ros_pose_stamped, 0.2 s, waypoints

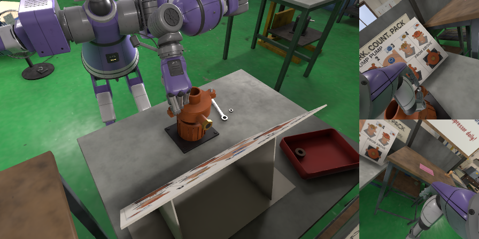R 420 -434 217, 0 0 -100, 100 0 0, 96, tips 15 -12 123, 21 106 124, 4 106 125, -13 107 122. L 536 105 141, -1 0 -100, -100 7 1, 7, tips 18 -30 106, 18 -62 108, 7 -44 65, -10 -41 57. Base. Camera 959 -34 550, -66 24 -71, 36 93 -2
right_pose: {position: {x: 0.4196, y: -0.4336, z: 0.2167}, orientation: {x: 0.707, y: 0.707, z: -0.001, w: 0.000}}
right_gripper: {position: 0.0960}
right_thumb: {thumb_x: 0.0149, thumb_y: -0.0120, thumb_z: 0.1231}
right_index: {index_x: 0.0211, index_y: 0.1056, index_z: 0.1242}
right_middle: {middle_x: 0.0039, middle_y: 0.1063, middle_z: 0.1253}
right_ring: {ring_x: -0.0126, ring_y: 0.1067, ring_z: 0.1216}
left_pose: {position: {x: 0.5359, y: 0.1050, z: 0.1411}, orientation: {x: 0.683, y: -0.730, z: -0.002, w: 0.005}}
left_gripper: {position: 0.0074}
left_thumb: {thumb_x: 0.0178, thumb_y: -0.0303, thumb_z: 0.1059}
left_index: {index_x: 0.0181, index_y: -0.0618, index_z: 0.1080}
left_middle: {middle_x: 0.0067, middle_y: -0.0435, middle_z: 0.0651}
left_ring: {ring_x: -0.0100, ring_y: -0.0408, ring_z: 0.0575}
base: {forward: 0.0000, left: 0.0000, turn_left: 0.000}

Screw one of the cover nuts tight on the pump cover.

right_pose: {position: {x: 0.4195, y: -0.4338, z: 0.2169}, orientation: {x: 0.707, y: 0.707, z: 0.000, w: 0.000}}
left_pose: {position: {x: 0.5347, y: 0.1044, z: 0.1414}, orientation: {x: 0.942, y: -0.337, z: 0.001, w: 0.000}}
left_gripper: {position: 0.0008}
left_thumb: {thumb_x: 0.0178, thumb_y: -0.0355, thumb_z: 0.1061}
left_index: {index_x: 0.0187, index_y: -0.0577, index_z: 0.1080}
left_middle: {middle_x: 0.0057, middle_y: -0.0435, middle_z: 0.0741}
left_ring: {ring_x: -0.0100, ring_y: -0.0398, ring_z: 0.0665}
base: {forward: 0.0001, left: -0.0003, turn_left: 0.000}
